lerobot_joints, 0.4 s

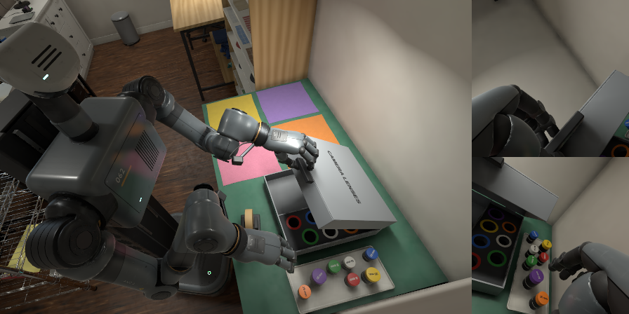R joints 15 6 -18 137 -4 -115 21, 468 -160 985, 0 0 -100, 100 0 0, 96, tips 17 -13 122, 29 106 124, 6 107 125, -18 107 121. L joints 23 13 -32 129 -12 -86 34, 558 65 1040, 45 -5 -89, -89 9 -45, 16, tips 17 -32 122, 25 -66 124, 6 -63 123, -14 -64 121. Torso joints 621. Base. Camera 495 -309 1599, -18 57 -80, 98 13 -13
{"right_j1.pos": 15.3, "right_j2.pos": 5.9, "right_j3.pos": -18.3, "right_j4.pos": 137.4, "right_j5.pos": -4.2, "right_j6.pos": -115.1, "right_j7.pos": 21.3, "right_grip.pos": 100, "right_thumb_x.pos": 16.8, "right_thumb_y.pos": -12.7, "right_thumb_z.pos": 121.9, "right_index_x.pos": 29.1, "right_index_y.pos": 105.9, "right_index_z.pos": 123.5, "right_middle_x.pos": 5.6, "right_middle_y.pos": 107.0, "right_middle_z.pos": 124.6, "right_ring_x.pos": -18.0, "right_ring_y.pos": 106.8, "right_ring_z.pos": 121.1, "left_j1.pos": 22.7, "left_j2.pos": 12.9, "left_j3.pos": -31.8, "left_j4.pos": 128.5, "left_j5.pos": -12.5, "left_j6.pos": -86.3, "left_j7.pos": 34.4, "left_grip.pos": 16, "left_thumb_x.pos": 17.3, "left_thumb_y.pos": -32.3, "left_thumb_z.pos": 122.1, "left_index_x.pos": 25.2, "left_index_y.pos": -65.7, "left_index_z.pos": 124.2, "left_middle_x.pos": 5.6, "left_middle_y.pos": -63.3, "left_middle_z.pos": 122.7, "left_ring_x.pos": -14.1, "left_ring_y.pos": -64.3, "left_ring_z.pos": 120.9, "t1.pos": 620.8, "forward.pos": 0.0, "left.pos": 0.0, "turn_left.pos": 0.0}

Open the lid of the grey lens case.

{"right_j1.pos": 15.3, "right_j2.pos": 5.9, "right_j3.pos": -18.2, "right_j4.pos": 137.4, "right_j5.pos": -4.2, "right_j6.pos": -115.2, "right_j7.pos": 21.2, "right_grip.pos": 100, "right_thumb_x.pos": 16.8, "right_thumb_y.pos": -12.7, "right_thumb_z.pos": 121.9, "right_index_x.pos": 29.1, "right_index_y.pos": 105.9, "right_index_z.pos": 123.5, "right_middle_x.pos": 5.6, "right_middle_y.pos": 107.0, "right_middle_z.pos": 124.6, "right_ring_x.pos": -18.0, "right_ring_y.pos": 106.8, "right_ring_z.pos": 121.1, "left_j1.pos": 24.7, "left_j2.pos": 13.2, "left_j3.pos": -30.9, "left_j4.pos": 128.1, "left_j5.pos": -10.8, "left_j6.pos": -87.9, "left_j7.pos": 34.2, "left_grip.pos": 16, "left_thumb_x.pos": 17.2, "left_thumb_y.pos": -31.0, "left_thumb_z.pos": 122.6, "left_index_x.pos": 25.2, "left_index_y.pos": -63.3, "left_index_z.pos": 123.4, "left_middle_x.pos": 5.6, "left_middle_y.pos": -66.1, "left_middle_z.pos": 123.8, "left_ring_x.pos": -14.2, "left_ring_y.pos": -61.5, "left_ring_z.pos": 120.9, "t1.pos": 620.6, "forward.pos": -0.1, "left.pos": 0.0, "turn_left.pos": 0.0}
